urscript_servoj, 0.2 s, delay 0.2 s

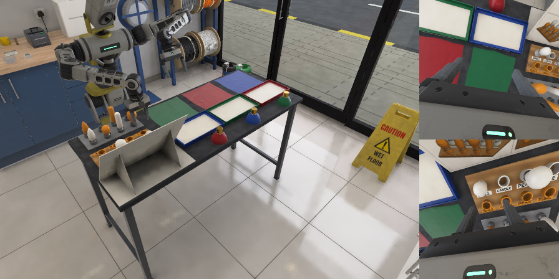R joints 98 17 -107 66 -77 80 -134, 550 -96 164, 1 0 -100, 1 -100 0, 59. L joints 131 63 -119 131 82 -73 69, 419 230 265, 48 0 -88, 1 -100 1, 110. Torso joints 424. Base. Camera 1624 -572 967, -58 50 -64, 65 76 0
servoj([1.7178, 0.2944, -1.8597, 1.1459, -1.3457, 1.4017, -2.3381]) # right
rq_move(119) # right
servoj([2.2787, 1.0910, -2.0761, 2.2935, 1.4256, -1.2655, 1.2083]) # left
rq_move(0) # left
set_torso([0.424])
set_base([0.000, 0.000, 0.0000])

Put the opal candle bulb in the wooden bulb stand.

servoj([1.7833, 0.5886, -1.8975, 1.5370, -1.3922, 1.3658, -2.2486]) # right
rq_move(122) # right
servoj([2.2785, 1.0901, -2.0761, 2.2938, 1.4251, -1.2659, 1.2095]) # left
set_base([0.000, 0.000, -0.0002])
